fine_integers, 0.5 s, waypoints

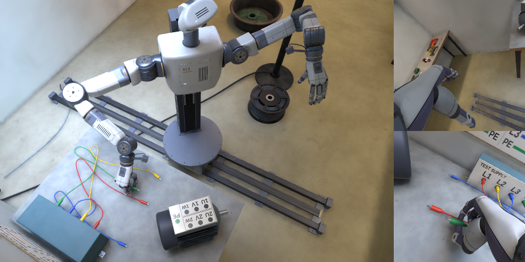R 526 -408 36, 21 16 -96, 75 -65 6, 2, tips 18 34 106, 19 57 108, 7 45 63, -10 42 56, -22 42 51. L 429 401 388, 0 0 -100, -100 0 0, 96, tips 15 12 123, 21 -106 124, 4 -106 125, -13 -107 122, -28 -104 102. Base. Camera 1047 -225 1289, -51 13 -85, 25 97 -1
52603,-40767,3594,-27802,-12817,-4047,191,1786,3432,10589,1943,5742,10819,674,4504,6254,-1007,4207,5611,-2191,4202,5098,42894,40073,38783,-22211,22209,2,9600,1505,1197,12309,2110,-10565,12424,401,-10618,12530,-1255,-10691,12154,-2814,-10436,10223,0,0,0

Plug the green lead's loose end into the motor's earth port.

57725,-37484,9821,-28784,-16862,-713,0,1886,4167,10236,1950,5022,10372,677,4465,6213,-1030,4378,5540,-2128,4141,5131,42931,40094,38747,-22215,22214,1,9600,1505,1196,12309,2110,-10564,12424,401,-10618,12530,-1255,-10691,12154,-2814,-10436,10223,-3,2,-1
